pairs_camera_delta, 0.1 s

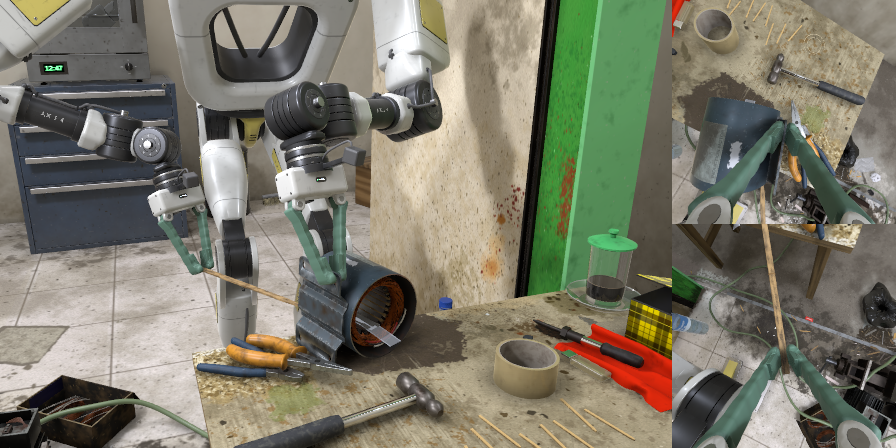R -266 82 1149, 34 94 2, -65 25 -72, 9. L -7 76 856, 21 98 -6, -78 13 -61, 2. Camera 486, 0 -95 -32

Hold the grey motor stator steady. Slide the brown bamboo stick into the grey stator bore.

R: position x=+16 y=-20 z=+2 rotation rx=+0.3 ry=-5.3 rz=-2.2 grip=-3 | L: position x=-1 y=+0 z=-1 rotation rx=-0.2 ry=-0.3 rz=+0.2 grip=-1
